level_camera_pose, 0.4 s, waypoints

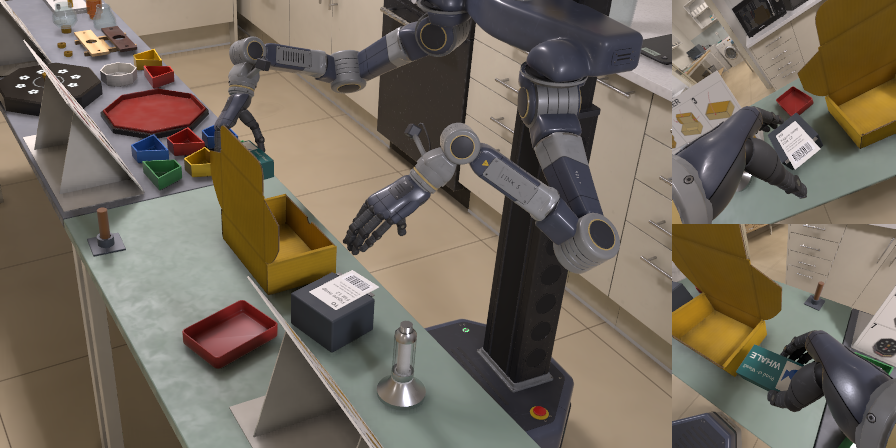R -177 988 1888, 42 85 -31, -77 16 -62, 52, tips 15 12 124, 21 78 125, 4 79 125, -13 78 121, -28 75 109. L 99 939 1476, -18 98 12, 87 10 49, 96, tips 15 12 123, 21 -106 124, 4 -106 125, -13 -107 122, -28 -104 102. Base. Camera 1118, 1 53 85, 100 -2 0
R456747722542585469423516438052t500500500i500500500m500500500r500500500l500500500 L525735619482598512587510549096t500500500i500500500m500500500r500500500l500500500 B500500500

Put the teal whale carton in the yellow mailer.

R454748722543585469423517438037t499519497i500490498m500495499r500498500l500499500 L523736619483598512587509549096 B503499500
